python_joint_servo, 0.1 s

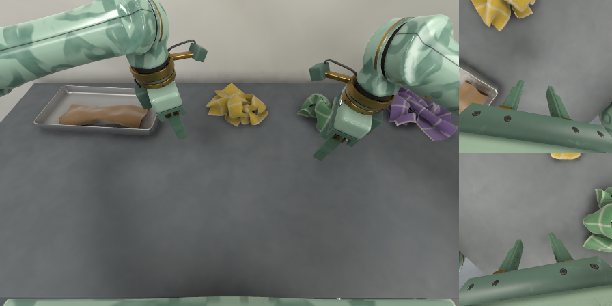R joints 73 51 -58 122 126 -124 44, 428 -201 964, 4 13 -99, 90 -43 -2, 53. L joints 94 35 -82 107 125 -112 40, 470 113 977, 2 -9 -100, -93 -37 2, 46. Torso joints 292. Base. Head 0 55. Camera 156 0 1317, 57 0 -82, 0 -100 0
right.servo_j([1.269, 0.885, -1.018, 2.129, 2.191, -2.158, 0.772])
right.gripper.move(0.053)
left.servo_j([1.647, 0.602, -1.423, 1.866, 2.180, -1.948, 0.706])
left.gripper.move(0.046)
torso.move(0.292)
base.move(0.000, 0.000, 0.000)
head.move(0.000, 0.961)

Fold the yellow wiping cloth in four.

right.servo_j([1.319, 0.843, -1.079, 2.093, 2.168, -2.154, 0.934])
left.servo_j([1.662, 0.529, -1.456, 1.742, 2.156, -1.929, 0.804])
